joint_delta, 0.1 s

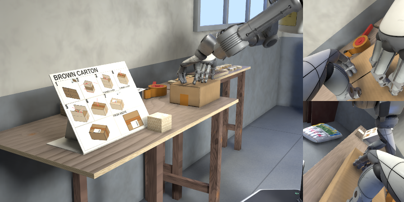R joints -12 51 -14 129 60 -60 -26, 406 -312 118, 3 2 -100, 55 84 3, 104, tips 9 -9 133, 25 112 135, 6 112 136, -11 113 132. L joints 57 4 -88 86 18 -66 76, 520 -234 121, 2 -2 -100, -84 55 -3, 38, tips 14 -23 134, 24 -78 135, 7 -76 135, -12 -79 131. Torso joints 844. Base. Camera 736 1703 485, -1 -97 -24, -100 1 0

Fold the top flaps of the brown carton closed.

R506498492493495492505498t501503501i500499500m500501500r499500500 L500497499494503503498502t500500500i501498501m500498501r500500500 T499 B500500500
